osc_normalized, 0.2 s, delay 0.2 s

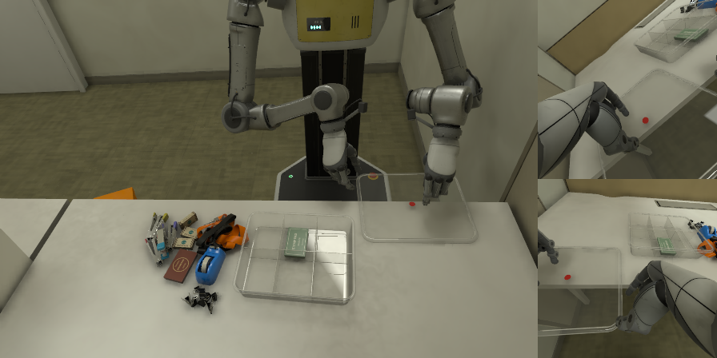R 464 57 786, -6 48 -88, 91 -33 -24, 28, tips 14 20 134, 16 82 136, 7 47 80, -11 43 71. L 533 232 799, -1 -5 -100, -99 16 1, 28, tips 14 -20 134, 16 -82 135, 7 -47 81, -11 -43 71. Camera 1240 -20 1546, -70 -15 -69, -11 99 -11

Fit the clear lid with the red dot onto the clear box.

[0.000, 0.000, 0.000, 0.000, 0.000, 0.000, 0.46, 0.000, 0.000, 0.000, 0.000, 0.000, 0.000, 0.000, 0.000, 0.000, 0.000, 0.000, 0.000, -0.079, 0.146, -0.015, -0.080, 0.068, 0.206, 0.46, 0.000, 0.000, 0.000, 0.000, 0.000, 0.000, 0.000, 0.000, 0.000, 0.000, 0.000, 0.000]
